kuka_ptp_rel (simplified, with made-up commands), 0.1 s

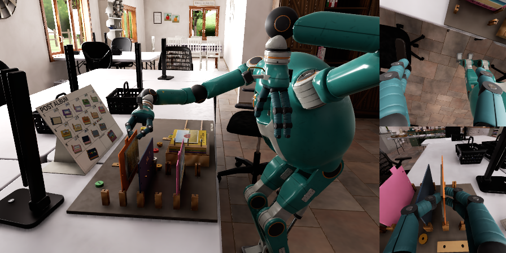R joints 89 22 -37 55 -80 49 -144, 676 140 912, 20 91 -37, 98 -22 -1, 1, tips 0 -10 145, 12 9 146, -12 9 147. L joints 85 129 -42 120 -55 96 -66, 320 424 1053, 0 0 -100, 0 -100 0, 126, tips 0 75 145, 12 -74 147, -12 -74 147. Torso joints 393. Base. Camera 619 1017 1275, -14 -92 -35, -99 15 1

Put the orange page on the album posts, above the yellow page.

R: PTP_REL {A1 0.58, A2 1.77, A3 0.01, A4 2.41, A5 -0.16, A6 0.65, A7 2.52}
R: GRIP(0.0)
